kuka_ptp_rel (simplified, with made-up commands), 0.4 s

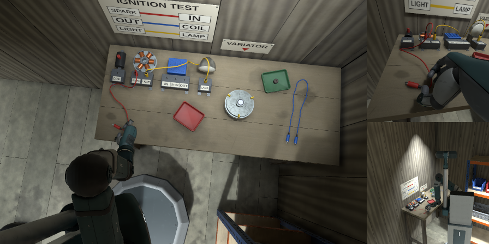R joints -78 47 137 -53 49, 119 453 31, -37 42 -83, 75 66 0, 12, tips 17 28 107, 18 66 108, 6 43 74. Torso joints 684. Base. Camera 330 216 1222, 4 17 -98, 97 -25 -1

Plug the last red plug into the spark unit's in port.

PTP_REL {A1 -1.19, A2 1.21, A3 -1.91, A4 0.69, A5 0.11}
GRIP(12.0)
